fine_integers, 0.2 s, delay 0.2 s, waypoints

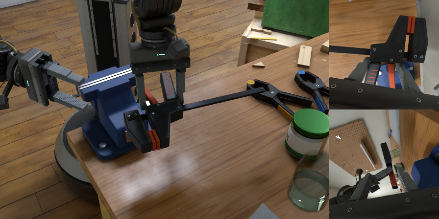R 665 253 167, 20 98 -9, -9 -7 -99, 60. L 629 413 149, 21 10 -97, 42 -91 0, 66. Camera 1180 551 620, -73 -17 -66, -23 97 0
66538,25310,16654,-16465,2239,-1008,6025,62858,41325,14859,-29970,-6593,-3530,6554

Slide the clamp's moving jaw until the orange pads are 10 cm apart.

66670,25469,16547,-16134,2194,-1014,6025,61960,37505,16954,-30565,-4828,-3271,5557
